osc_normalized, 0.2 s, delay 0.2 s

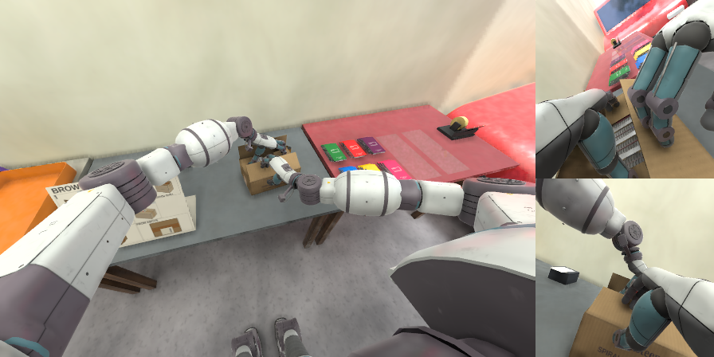R 629 -148 140, 49 33 -81, 84 9 54, 55, tips 21 20 153, 30 96 154, 6 94 153. L 745 -179 106, 1 -1 -100, -18 98 -1, 119, tips 21 35 136, 30 -151 139, 5 -150 138. Base. Head -14 52. Camera 116 -18 769, 60 -15 -78, -25 -97 0

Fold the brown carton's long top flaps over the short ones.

[0.016, 0.000, -0.043, -0.002, 0.009, -0.001, 0.03, 0.000, 0.000, 0.000, 0.000, 0.000, 0.000, -0.001, 0.008, -0.001, -0.003, -0.001, 0.106, 0.000, 0.000, 0.000, -0.99, 0.000, 0.000, 0.000, 0.000, 0.000, 0.000, 0.000, 0.000, 0.000, 0.000, 0.000, 0.000, 0.000, 0.000]
